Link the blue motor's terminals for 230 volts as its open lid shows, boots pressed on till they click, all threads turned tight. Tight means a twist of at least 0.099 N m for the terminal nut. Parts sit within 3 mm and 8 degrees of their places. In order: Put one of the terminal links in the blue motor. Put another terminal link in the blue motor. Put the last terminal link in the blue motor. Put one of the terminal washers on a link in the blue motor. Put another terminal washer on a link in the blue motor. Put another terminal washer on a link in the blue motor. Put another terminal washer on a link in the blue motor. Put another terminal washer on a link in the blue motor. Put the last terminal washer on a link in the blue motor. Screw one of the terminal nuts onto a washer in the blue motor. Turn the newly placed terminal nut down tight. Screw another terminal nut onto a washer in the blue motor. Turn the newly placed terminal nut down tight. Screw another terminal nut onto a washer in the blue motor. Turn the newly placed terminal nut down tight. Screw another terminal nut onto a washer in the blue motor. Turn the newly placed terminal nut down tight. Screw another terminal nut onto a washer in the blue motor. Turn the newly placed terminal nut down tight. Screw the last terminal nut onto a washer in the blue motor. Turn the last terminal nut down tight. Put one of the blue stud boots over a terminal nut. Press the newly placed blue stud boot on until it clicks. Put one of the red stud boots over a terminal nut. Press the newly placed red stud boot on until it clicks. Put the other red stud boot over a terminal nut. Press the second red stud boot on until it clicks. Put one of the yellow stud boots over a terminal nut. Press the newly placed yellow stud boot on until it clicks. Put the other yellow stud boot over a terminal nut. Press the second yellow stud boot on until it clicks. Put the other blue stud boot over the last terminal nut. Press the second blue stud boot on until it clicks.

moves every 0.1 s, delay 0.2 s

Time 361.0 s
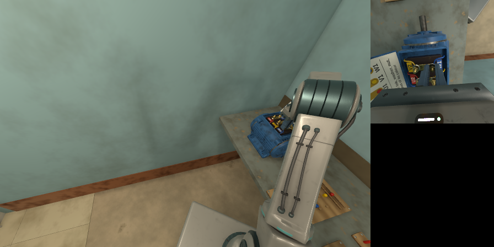C546 R627633376501600500400501499012e571545314

R501501499499526499500
hold
R501501499500501500500
hold
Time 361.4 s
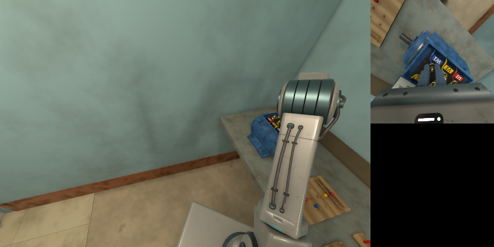C546 R627633376501600500415501553012e568547316

hold
R500500500
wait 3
R501500500500500500510
hold
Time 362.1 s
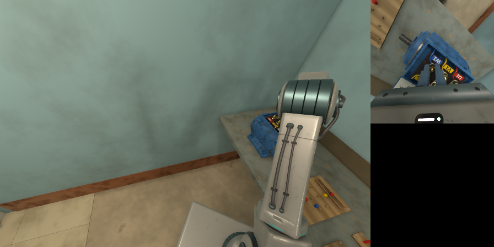C546 R627633376501600500415501553012e568547316

hold
hold
R499500500500490500500
R500500499499467500500
